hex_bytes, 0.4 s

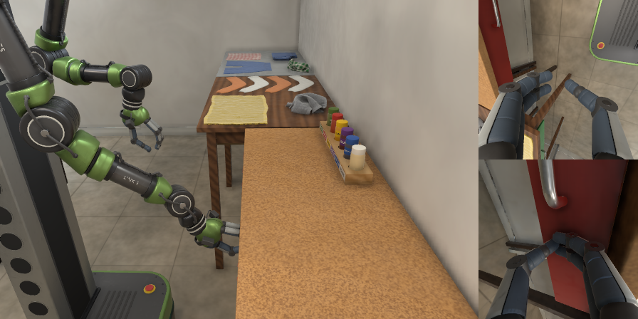R 14 645 759, 94 34 -4, 34 -94 -1, 0, tips 0 -8 144, 12 1 144, -12 1 144. L -306 486 1083, 38 93 -2, -93 38 4, 19, tips 0 19 145, 12 -17 146, -12 -17 146. Base. Camera 1369, -1 45 89, 100 2 0

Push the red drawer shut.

80381282F800800800FFF800800800800800800800800800800800800800800800D97800800800800800800800800800800800800
